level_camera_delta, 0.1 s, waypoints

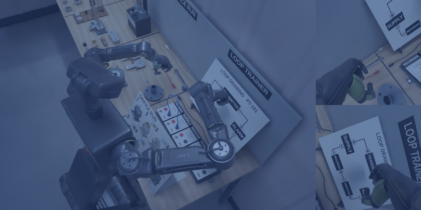R 286 1028 688, 32 90 -28, 64 1 77, 16, tips 17 25 106, 17 69 108, 6 43 74, -10 40 66, -21 39 59. L 23 1128 999, -2 100 -9, -91 -6 -41, 17, tips 17 -25 106, 17 -70 107, 7 -43 74, -10 -40 66, -21 -39 60. Base. Camera 1294, 0 82 57, 100 1 0

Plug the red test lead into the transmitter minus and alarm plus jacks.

R500500500500500501501t500499500i500501500m500500500r500501499l500500500 L496495544523490512501t501499499i500500500m500500499r500501499l500500500 B500501500
